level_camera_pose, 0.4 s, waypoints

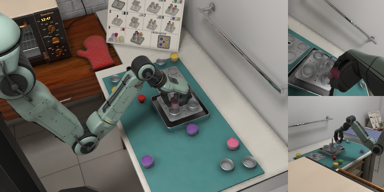R 72 938 859, 0 100 -1, 97 0 23, 28, tips 20 32 148, 31 81 150, 8 79 149, -13 51 67. Camera 1866, -4 72 69, 100 6 0
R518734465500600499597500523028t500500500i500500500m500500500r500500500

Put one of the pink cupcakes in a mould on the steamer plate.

R518735465500600500597500524013t501506499i499496499m500498499
